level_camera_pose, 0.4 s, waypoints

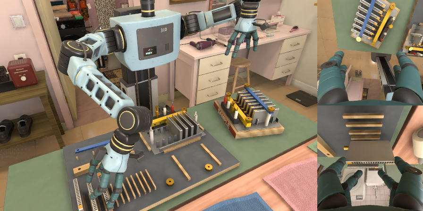R -178 497 355, -51 82 -25, 45 0 -89, 102, tips 18 -59 131, 19 59 131, -19 27 133, -19 -27 133. L 342 315 874, 0 100 0, -85 0 -53, 112, tips 19 66 131, 19 -66 131, -19 -66 131, -19 66 131. Base. Camera 607, -2 56 83, 100 3 0
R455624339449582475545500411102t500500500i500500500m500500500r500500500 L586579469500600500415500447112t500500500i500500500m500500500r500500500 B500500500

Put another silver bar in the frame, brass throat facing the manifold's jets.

R463609350449582475545500410088t500505501i500490502m500522500r500478500
